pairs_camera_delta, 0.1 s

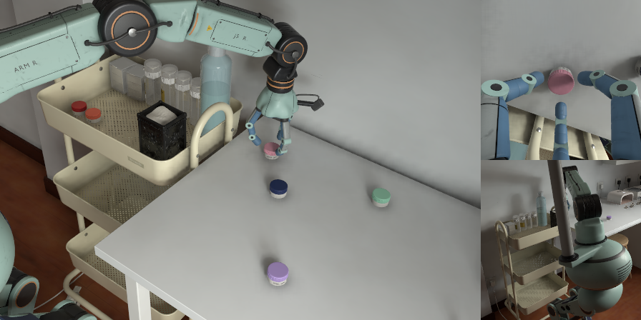R 76 -44 1324, -7 79 61, -59 46 -66, 52, tips 0 -34 146, 29 17 147, -29 17 147. Base. Camera 821, 6 -78 -62

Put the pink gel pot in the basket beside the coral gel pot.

position x=-1 y=+11 z=+9 rotation rx=+0.1 ry=+0.1 rz=-0.1 grip=+1 thumb thumb_x=+0 thumb_y=+0 thumb_z=+0 index index_x=+0 index_y=+0 index_z=+0 middle middle_x=+0 middle_y=+0 middle_z=+0 | base forward=+0 left=+0 turn_left=+0.0
